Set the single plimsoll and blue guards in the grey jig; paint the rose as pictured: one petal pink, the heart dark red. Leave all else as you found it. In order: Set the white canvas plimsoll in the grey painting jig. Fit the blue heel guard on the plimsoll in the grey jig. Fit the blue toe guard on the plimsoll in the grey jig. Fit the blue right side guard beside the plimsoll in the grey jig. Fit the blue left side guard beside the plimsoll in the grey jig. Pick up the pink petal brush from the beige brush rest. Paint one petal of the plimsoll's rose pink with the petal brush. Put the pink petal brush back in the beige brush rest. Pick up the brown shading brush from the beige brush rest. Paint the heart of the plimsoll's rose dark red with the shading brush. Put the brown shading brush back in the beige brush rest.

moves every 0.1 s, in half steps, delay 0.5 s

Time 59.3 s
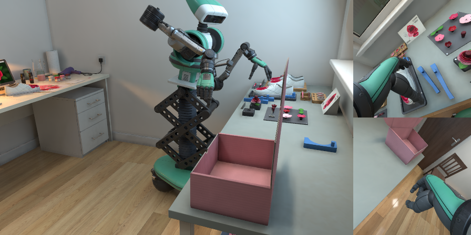C520 R531593557500600500481500402013t515527624i515567626m507543574r490540566l478540559e467501611 L629595693500600500408499538096t515512623i521394624m504394625r487393622l472396602e563612732

B494468469
B495474475
B496480481
B497487487
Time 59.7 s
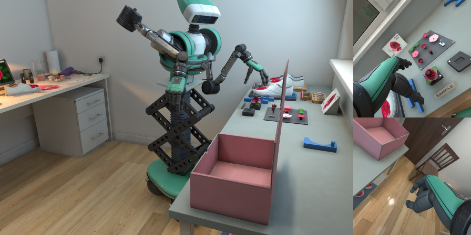C520 R497593540501600500467500405013t515527624i515567626m507543574r490540566l478540559e442501603 L613595661500600501414500551096t515512623i521394624m504394625r487393622l472396602e554612709

B499494494
B502495494
B507488487
B513477475
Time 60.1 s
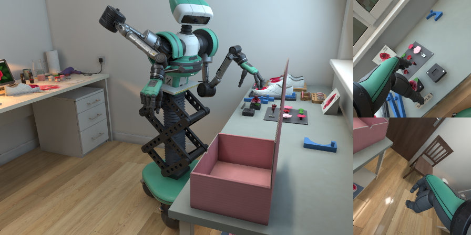C520 R473593532501600500459500409013t515527624i515567626m507543574r490540566l478540559e424501599 L600595641500600501419500558096t515512623i521394624m504394625r487393622l472396602e546612694

B519466463
B523457453
B526450446
B528445440
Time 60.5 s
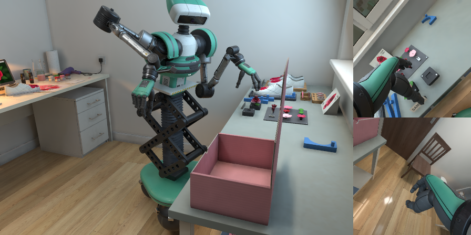C520 R467593530501600500456500410013t515527624i515567626m507543574r490540566l478540559e419501598 L596595636500600500420500561096t515512623i521394624m504394625r487393622l472396602e543612690

B530441436
B531440434
B530441435
B528444438
